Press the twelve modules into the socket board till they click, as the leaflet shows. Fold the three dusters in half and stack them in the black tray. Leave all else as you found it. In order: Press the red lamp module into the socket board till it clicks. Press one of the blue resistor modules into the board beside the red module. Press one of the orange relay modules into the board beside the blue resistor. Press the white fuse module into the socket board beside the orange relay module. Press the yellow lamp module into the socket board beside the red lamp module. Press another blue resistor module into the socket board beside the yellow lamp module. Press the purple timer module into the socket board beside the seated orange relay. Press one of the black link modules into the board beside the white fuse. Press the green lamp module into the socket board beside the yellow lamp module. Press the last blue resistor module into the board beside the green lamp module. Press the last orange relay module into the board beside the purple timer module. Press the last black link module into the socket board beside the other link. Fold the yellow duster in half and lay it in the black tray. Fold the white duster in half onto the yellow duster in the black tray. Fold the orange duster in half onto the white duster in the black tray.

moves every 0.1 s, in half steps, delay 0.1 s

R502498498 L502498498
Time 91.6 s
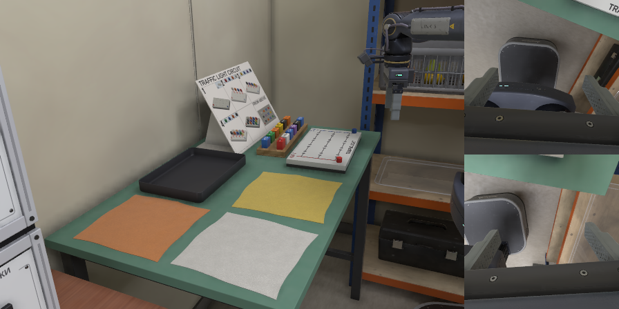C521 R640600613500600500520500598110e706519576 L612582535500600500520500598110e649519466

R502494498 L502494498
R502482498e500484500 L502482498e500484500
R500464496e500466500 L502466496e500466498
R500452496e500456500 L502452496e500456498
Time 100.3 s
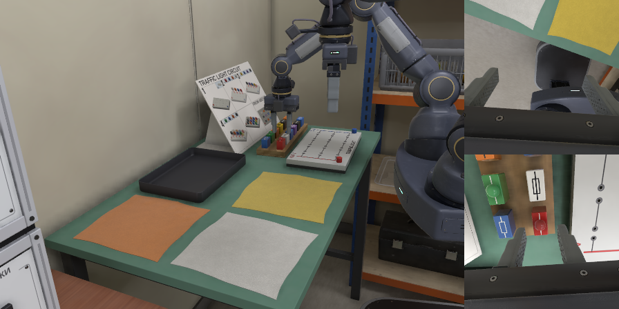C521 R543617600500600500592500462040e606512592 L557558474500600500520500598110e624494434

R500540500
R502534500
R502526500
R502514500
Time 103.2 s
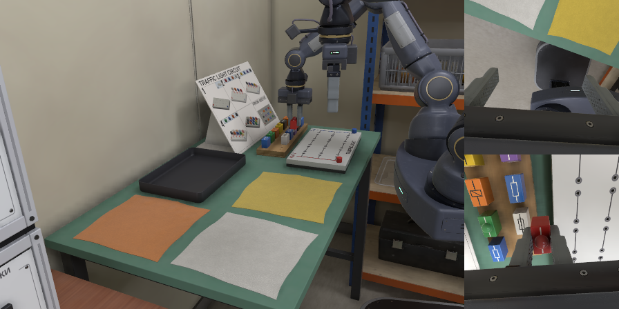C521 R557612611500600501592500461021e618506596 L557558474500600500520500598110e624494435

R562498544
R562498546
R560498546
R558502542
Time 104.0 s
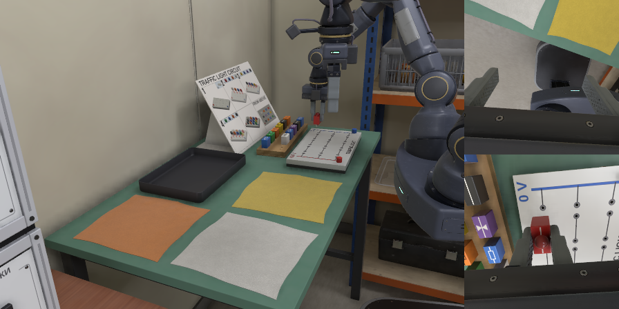C521 R580616629500600500591500459021e630504601 L557558474500600500520500598110e624494435

R502514498
hold
hold
R502502498
R502506498
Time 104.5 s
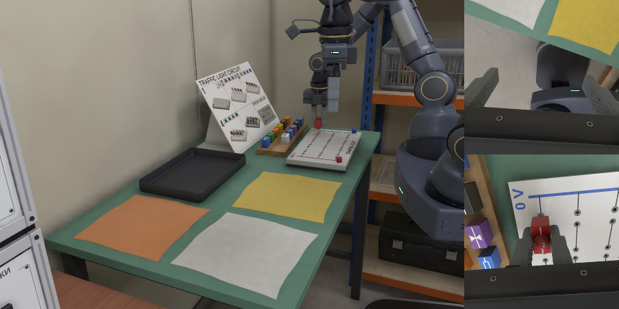C521 R581619629500600500592500460021e629505602 L557558474500600500520500598110e624494435

R502508500
R502510500e499508510
R502512500
R502512498
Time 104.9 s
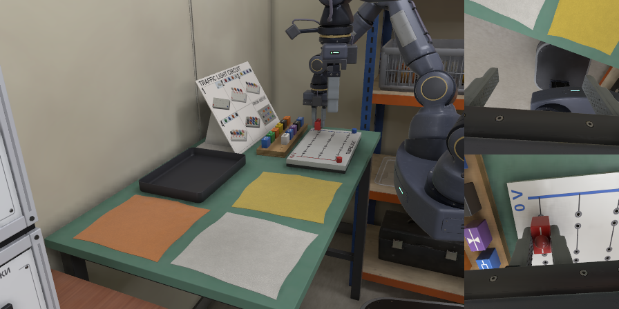C521 R581621629500600500591500460021e628506603 L557558474500600500520500598110e624494435

R500508498
R500506498
hold
hold
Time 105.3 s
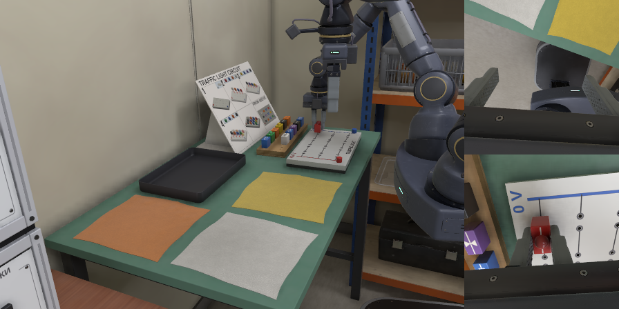C521 R581623629500600500592500460021e627507604 L557558474500600500520500598110e624494435

R502502500
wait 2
R502504500
R502508500
R502510500
R502510498
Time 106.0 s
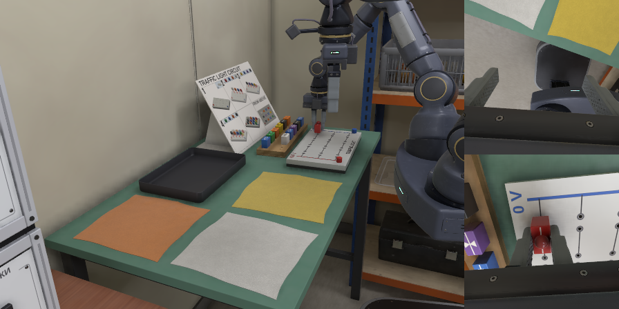C521 R581624629500600500592500460021e627507604 L557558474500600500520500598110e624494435

R502512498
R502514498
R502516500
R502516500
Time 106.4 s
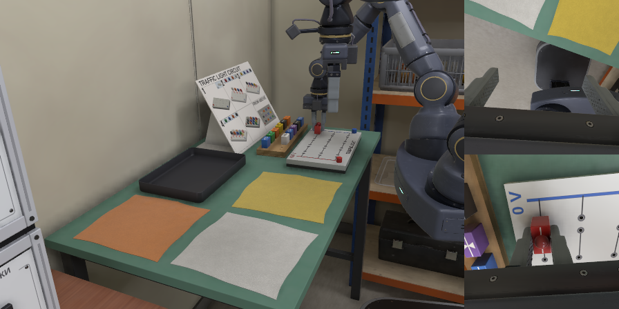C521 R581624629500600501592500460021e626507604 L557558474500600500520500598110e624494435

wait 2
R502512500
R502514500
R502516500
R502518500
hold
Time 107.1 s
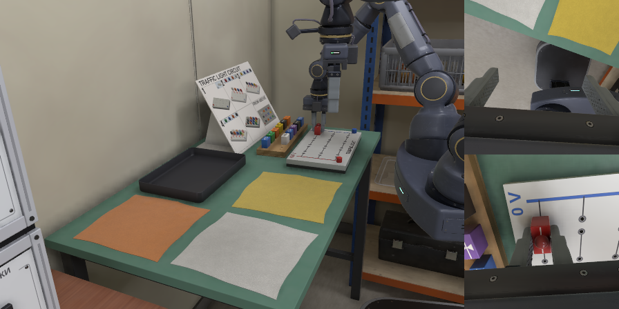C521 R581625629500600500592500460021e626508605 L557558474500600500520500598110e624494435

hold
R502512500
R502506500
R502500498
R502494498
hold
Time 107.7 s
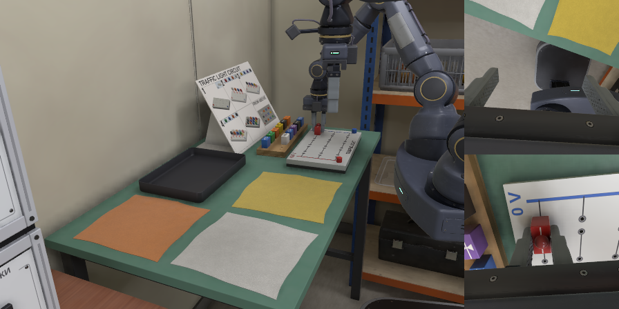C521 R581625629500600500592500460021e626508604 L557558474500600500520500598110e624494435

hold
hold
hold
R502494500500500500519
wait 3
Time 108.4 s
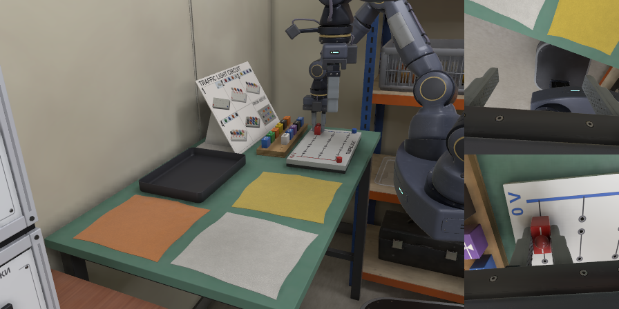C521 R581625629500600500592500460021e626508604 L557558474500600500520500598110e624494434

hold
hold
R500500498
hold
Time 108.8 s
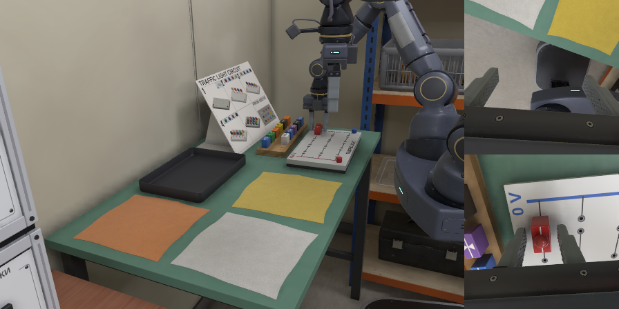C521 R581625629500600500592500460040e626507604 L557558474500600500520500598110e624494435

hold
hold
R502486498
R502472498
R502452498
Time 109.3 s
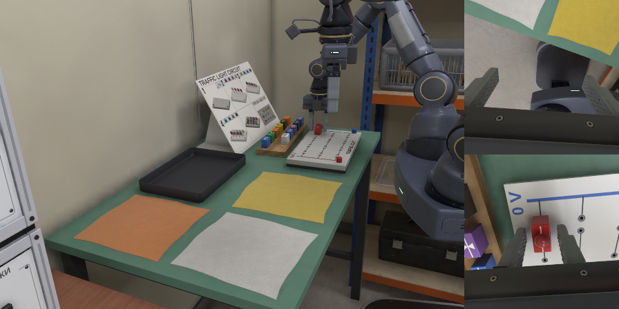C521 R581623629500600500592500460040e628506603 L557558474500600500520500598110e624494435

R500440502
R494440521
R486450541
R478470560
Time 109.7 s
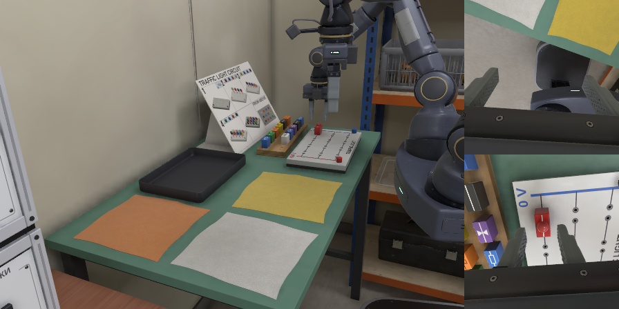C521 R580612632500600501592500460040e632504601 L557558474500600500520500598110e624494435

R475490570500498500500
R474500578
R472500576
R472500576
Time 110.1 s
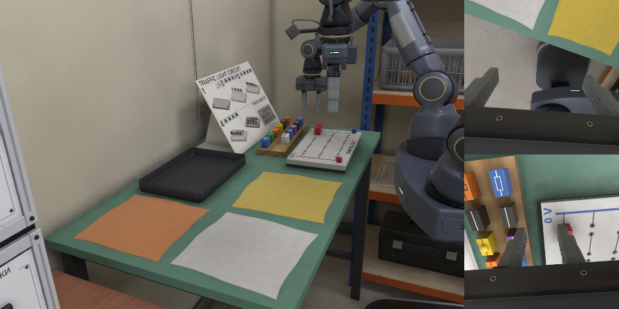C521 R574610647500600500592500460040e625510607 L557558474500600500520500598110e624494435

R475506572500498502500
R480528558
R486552541
R494564519
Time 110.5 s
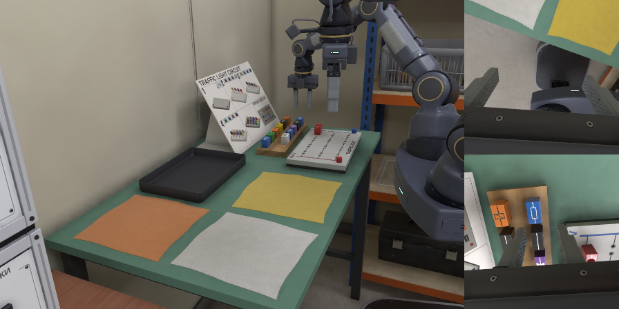C521 R569612660500600500592500461040e620517613 L557558474500600500520500598110e624494434

R499564506502500500500
R502550498
R502534498
R500516498
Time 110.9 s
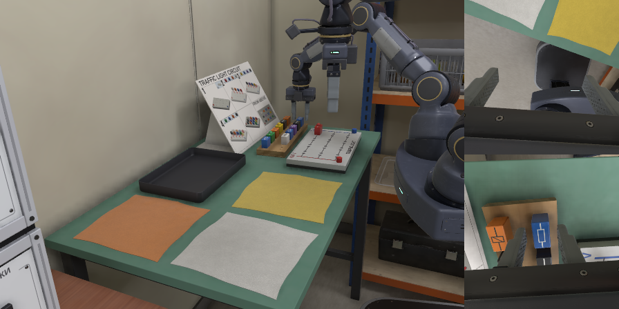C521 R568626663500600500592500461040e616525617 L557558474500600500520500598110e624494434

hold
hold
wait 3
R502498498500500500460
hold
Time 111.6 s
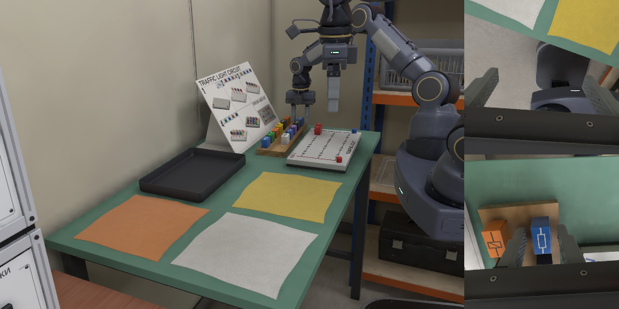C521 R568627663500600500592500461040e615525617 L557558474500600500520500598110e624494434

hold
hold
hold
hold
hold
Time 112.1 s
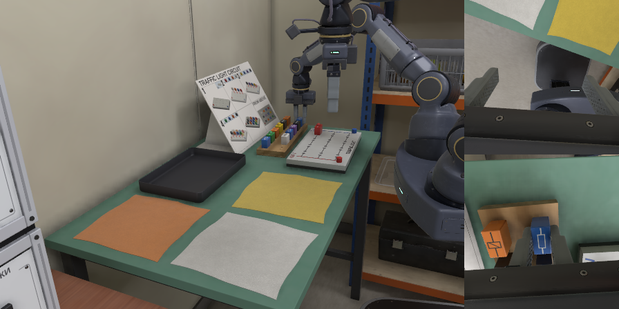C521 R569627663500600500592500461021e615525617 L557558474500600500520500598110e624494435

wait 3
R502486498
R502472498
R502456498
R500444498e517480492
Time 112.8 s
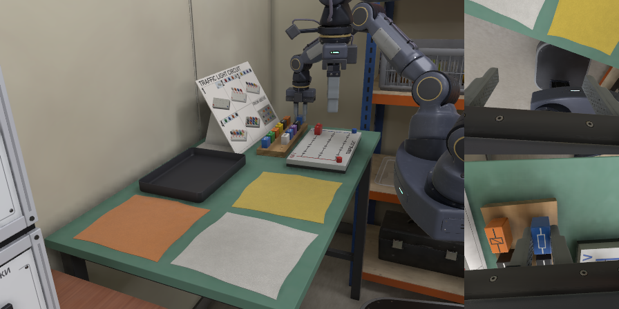C521 R569623663500600500592500461021e617523616 L557558474500600500520500598110e624494434

R500430496
R503424492
R505436466
R510456443
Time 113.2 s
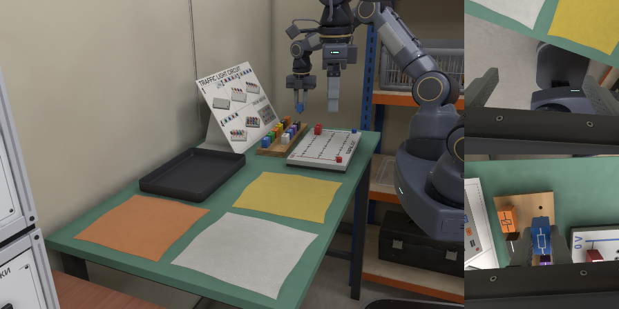C521 R569609660500600500592500461021e621516612 L557558474500600500520500598110e624494435

R510478423
R511490417500502500500
R512498417
R512498417
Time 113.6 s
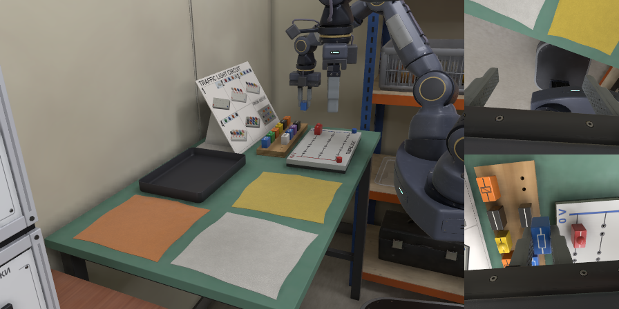C521 R570606646500600501592500461021e625509606 L557558474500600500520500598110e624494435

R511498417
R511498415
R511498417498502500500
R512502419
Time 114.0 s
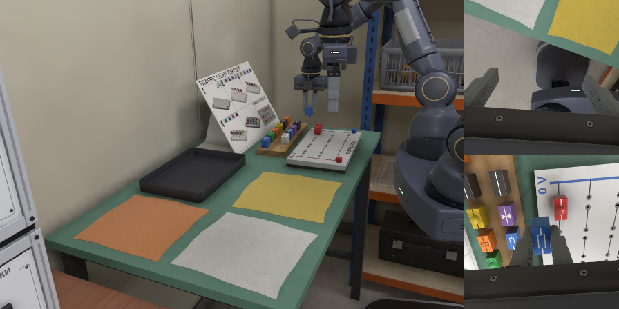C521 R573606626500600500592500460021e631502598 L557558474500600500520500598110e624494435

R509520427
R508540443500500500500
R505552466
R503554486
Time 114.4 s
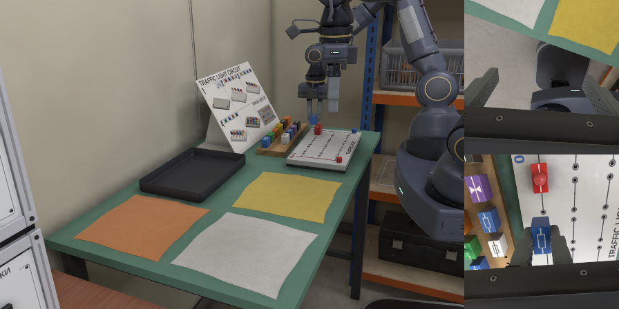C521 R574612615500600500591500460021e631501596 L557558474500600500520500598110e624494435

R502544498
R502530500
R502514500
hold
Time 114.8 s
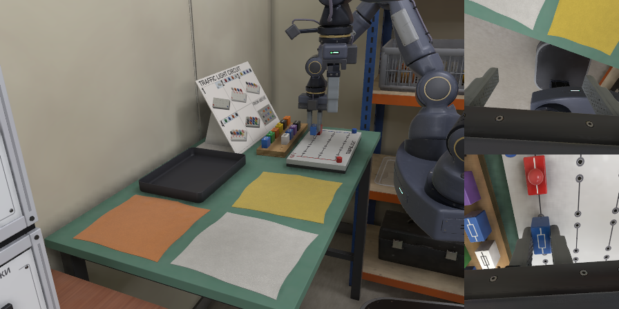C521 R574620614500600500591500460021e625504598 L557558474500600500520500598110e624494435

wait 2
R502502500
R502506500
R502508500
R500508500e495506510
